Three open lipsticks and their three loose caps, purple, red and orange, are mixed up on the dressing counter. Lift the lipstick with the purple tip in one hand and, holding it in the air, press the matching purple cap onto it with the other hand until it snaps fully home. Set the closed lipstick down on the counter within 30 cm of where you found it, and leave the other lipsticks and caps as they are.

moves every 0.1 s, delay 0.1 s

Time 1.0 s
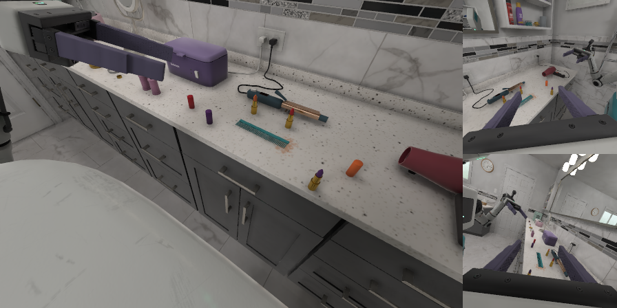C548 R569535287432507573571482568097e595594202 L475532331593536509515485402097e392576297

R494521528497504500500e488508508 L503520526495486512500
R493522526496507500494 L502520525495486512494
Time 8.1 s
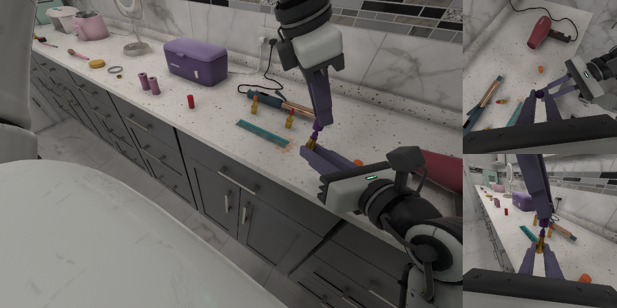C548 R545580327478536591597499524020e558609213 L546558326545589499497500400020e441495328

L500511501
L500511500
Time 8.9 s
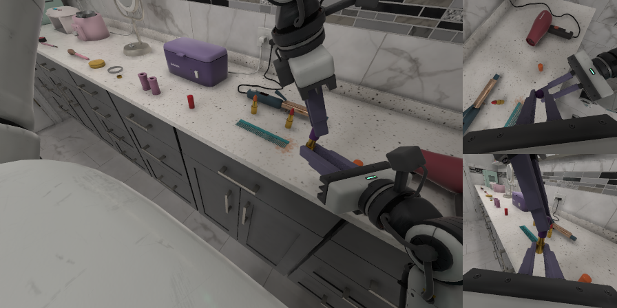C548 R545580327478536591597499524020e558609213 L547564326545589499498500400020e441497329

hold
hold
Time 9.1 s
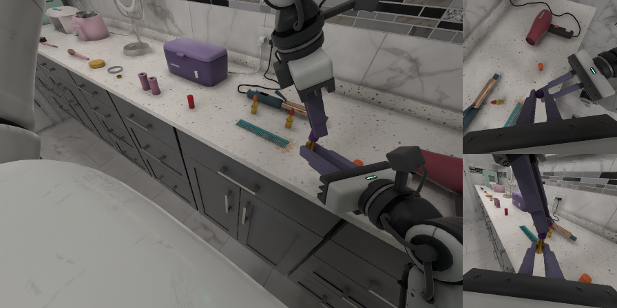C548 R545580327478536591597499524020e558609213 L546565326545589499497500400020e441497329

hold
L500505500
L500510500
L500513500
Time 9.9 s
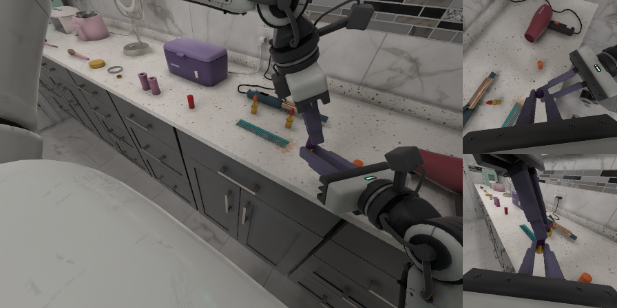C548 R545581327478537590597500524020e558609213 L547570326545589498497499400020e442498330

L497515499
hold
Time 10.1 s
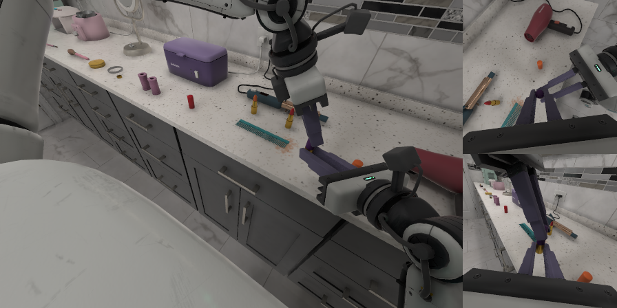C548 R545582327478538590597500524020e558609213 L547572326546589497497499400020e442499330

L497512499
hold
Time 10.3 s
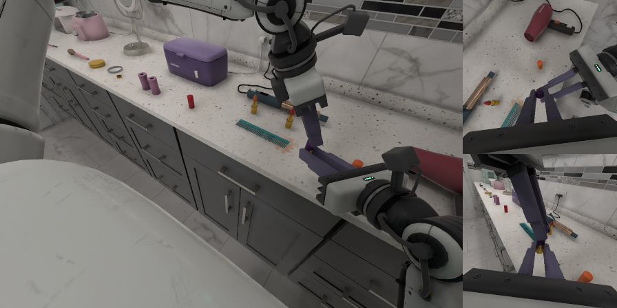C548 R545582327478538590597500524020e558609213 L547572326546589497497498400020e442500330

R499491500503500501500
L498512499
L498505499500500502500
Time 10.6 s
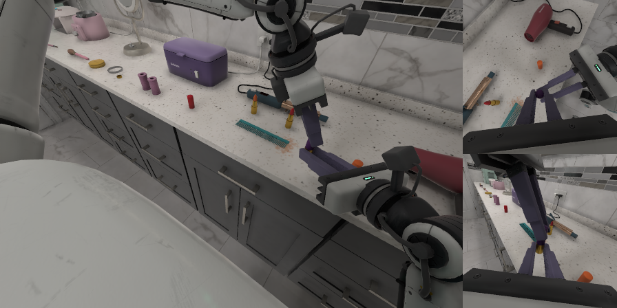C548 R545582327478539590597500524020e558609213 L547572326546589497497498400020e442500330

R500491500 L499497499501500501500
L499494499
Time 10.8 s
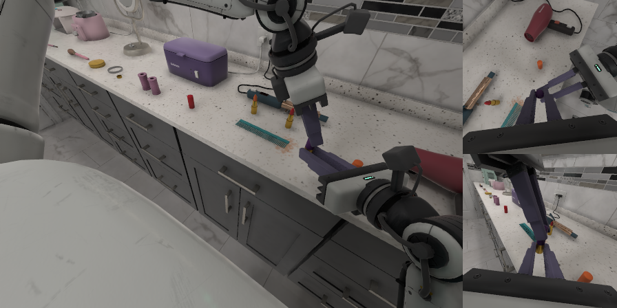C548 R545581327478538590597500523020e557609213 L547571326546589498497499400020e442499330

L500494499501500501500
L500496499
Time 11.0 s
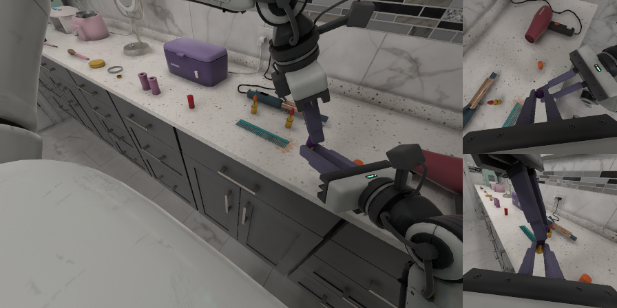C548 R545579327478536591597500524020e558609213 L546569326545589499497500400020e442498330

hold
L500499500499500500500
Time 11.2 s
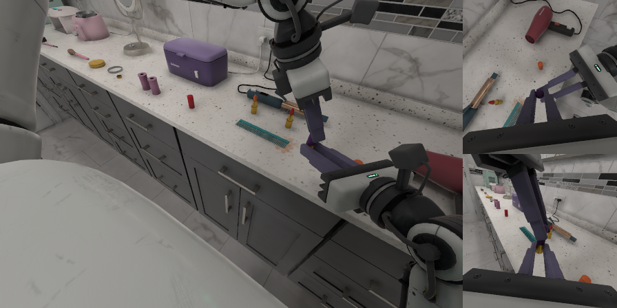C548 R545579327478535591597500524020e558609213 L546568326545589499497501400020e442497329

hold
L500498500499500500518
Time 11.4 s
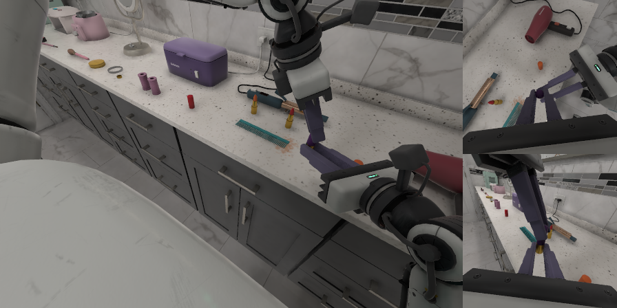C548 R545579327478535591597500524020e558609213 L546568326545589499497500400020e442497329

L500498500
hold
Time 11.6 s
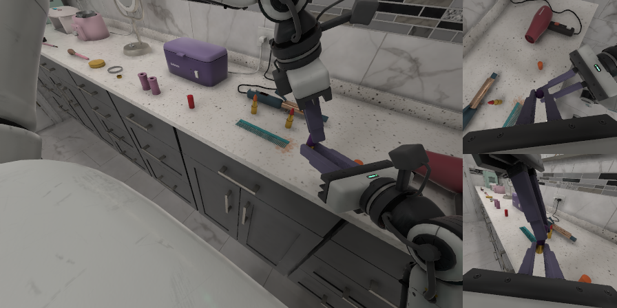C548 R545579327478535591597500524020e558609213 L547568326545589499497500400020e442497329

hold
R499503500 L499499500
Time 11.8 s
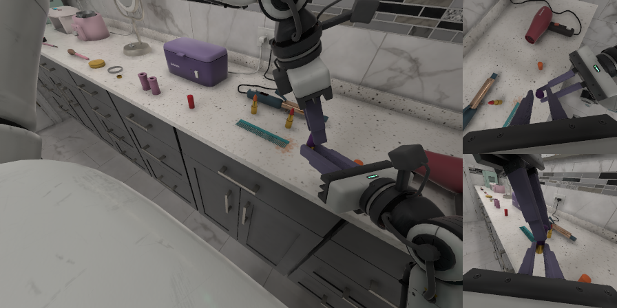C548 R545579327478536591597500524020e558609213 L547568326545589499497500400038e442497329

R499509499 L495493501
R499517498 L489485502
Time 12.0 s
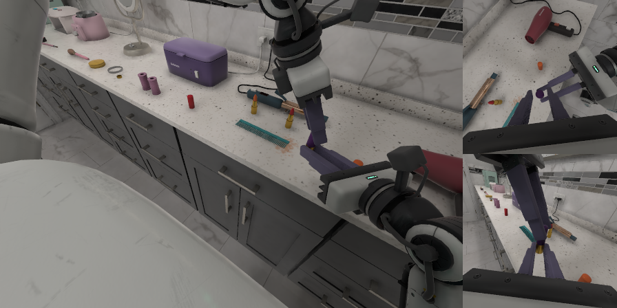C548 R545580327478536591597500524020e558609213 L546568326545589499497500400038e442497329

R498525498 L481478503
R498529497 L473476506e473502496
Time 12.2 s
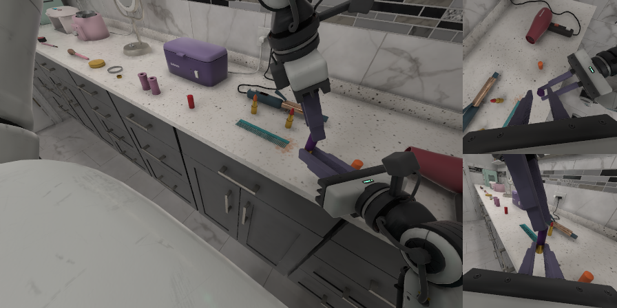C548 R545583326478536591597500524020e557610210 L544564326545589499497500400038e439497329

R499526498 L468479509e469506496
R499519499 L466483511e468508495
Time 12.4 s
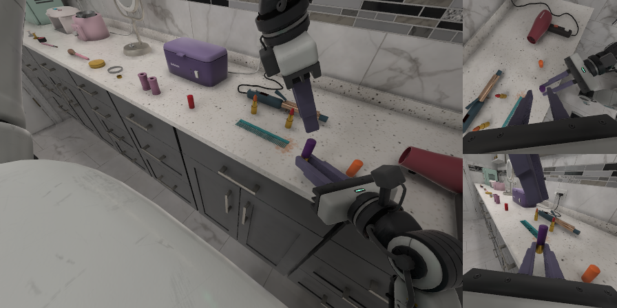C548 R544590326478536591597500524020e556611205 L539559328545589499497500400038e433497328

R499512500 L465487512e468511495
R500508500 L465490512
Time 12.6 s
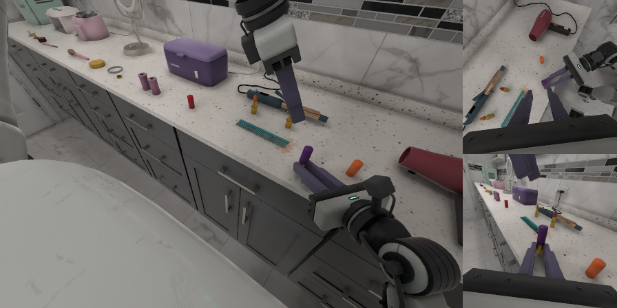C548 R544594326478536591597500524020e555612202 L531555330545589499497500400038e426499327

R500504500 L470494511
L478497509
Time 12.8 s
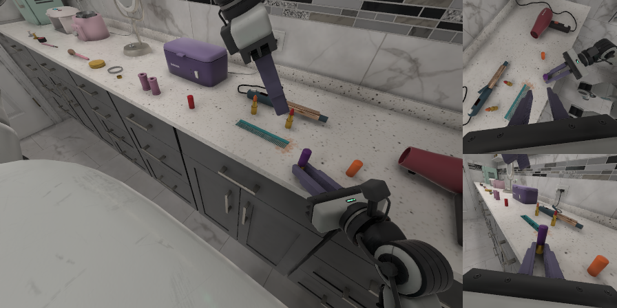C548 R544596326478536591597500524020e555612201 L524553333546589499497500400038e419502326

L489499505
L497500502
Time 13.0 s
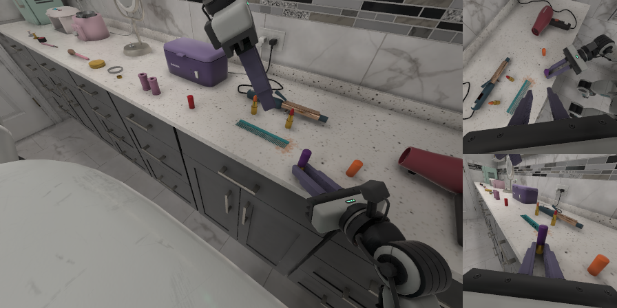C548 R544596326478536591597500524020e555612201 L519552335546589498497500400038e415504324

hold
hold
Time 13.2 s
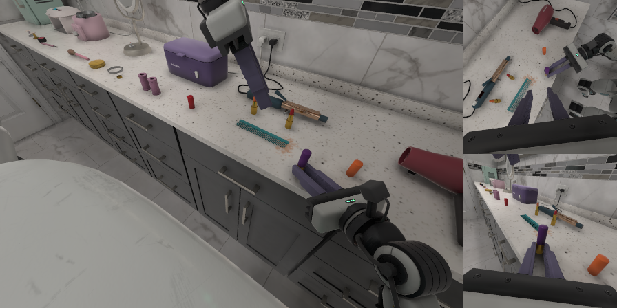C548 R544596326478536591597500524020e555612201 L518552335545589498497500400038e414504324

R500501500500500500518 L500500500
hold
hold
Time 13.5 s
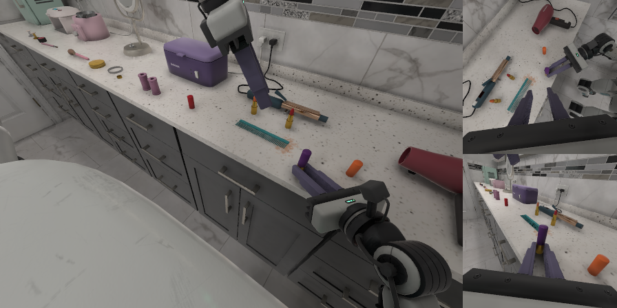C548 R544596326478536591597500524020e555612201 L518552335545589498497500400038e414504324

hold
hold
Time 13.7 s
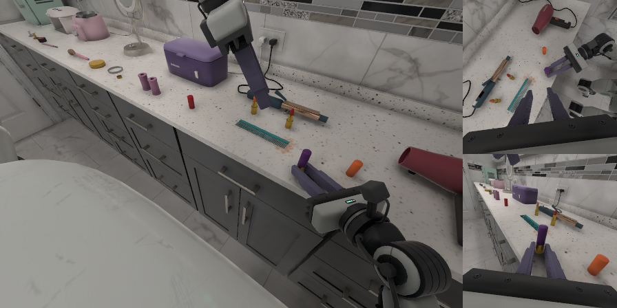C548 R545596326478535591597500523035e555612201 L518552335545589498497500400038e414504324

hold
R499500499
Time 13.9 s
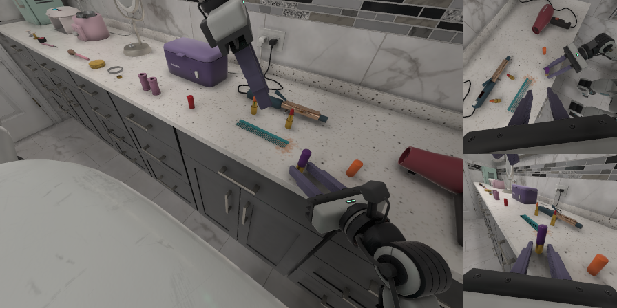C548 R544596326478535591597500523037e555612201 L518552335545589498497500400038e414504324

R501495493
R503487486
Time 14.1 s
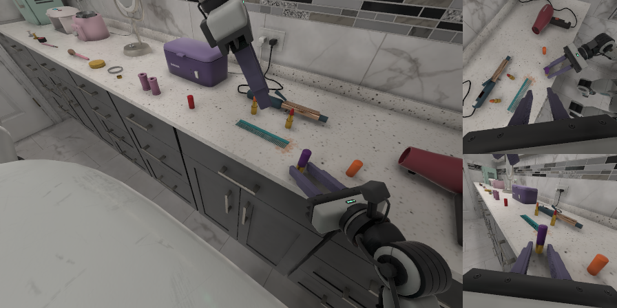C548 R544596326478535591597500523038e555612201 L518552335545589498497500400038e414504324

R505474481e503500500
R505464478
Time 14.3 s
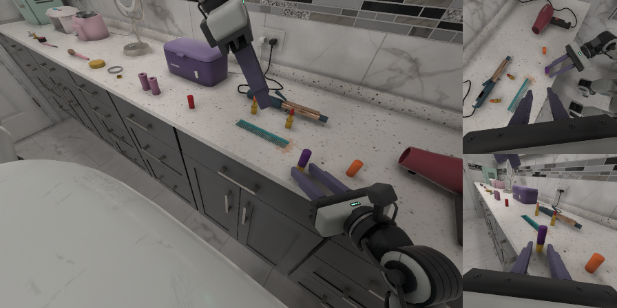C548 R545594323478536591597500523038e556612199 L518552335545589498497500400038e414504324

R505458480
R504458484
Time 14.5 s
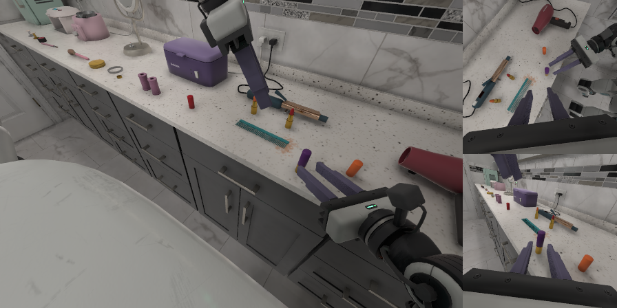C548 R546586318478536591597500524038e557612200 L518552335545589498497500400038e414504324

R503465489
R502475493
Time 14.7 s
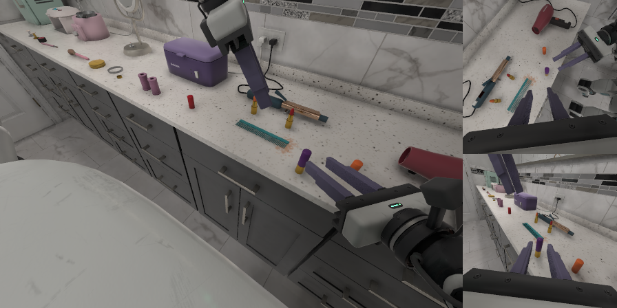C548 R547577314478536591597500523038e560611205 L518552335545589498497500400038e414504324

R500487497
hold
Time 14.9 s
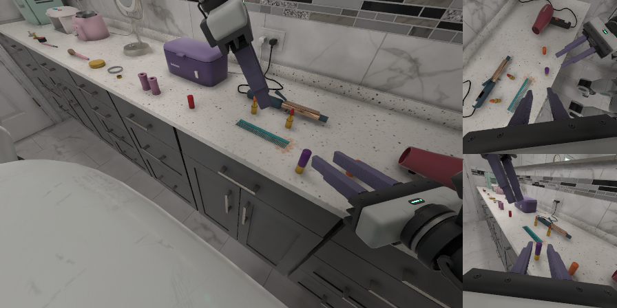C548 R547571312478536591597500523038e562609209 L518552335545589498497500400038e414504324

hold
hold
